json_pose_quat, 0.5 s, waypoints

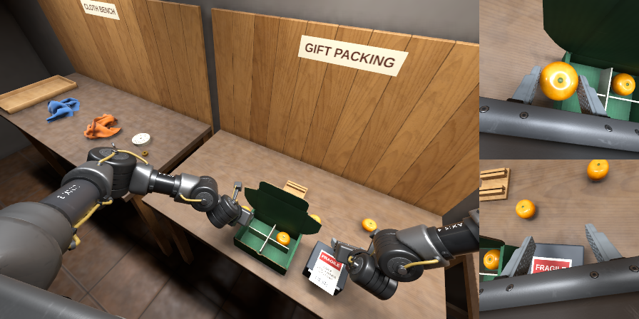R 500 -241 132, 67 -5 -74, -10 -99 -3, 76. L 548 116 110, 54 -17 -82, -30 -95 0, 54. Base. Head 15 45. Camera 129 19 821, 68 18 -71, 26 -97 0
{"right": {"position": [0.500, -0.241, 0.132], "rotation": [0.004, 0.932, -0.052, 0.359], "gripper": 0.076}, "left": {"position": [0.548, 0.116, 0.110], "rotation": [0.044, 0.943, -0.146, 0.294], "gripper": 0.054}, "base": [0.000, 0.000, 0.000], "head": [0.260, 0.786]}

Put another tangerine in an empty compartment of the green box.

{"right": {"position": [0.578, -0.314, 0.108], "rotation": [-0.007, 0.909, -0.012, 0.417]}, "left": {"position": [0.543, 0.046, 0.099], "rotation": [0.044, 0.944, -0.142, 0.295], "gripper": 0.049}, "head": [0.260, 0.788]}
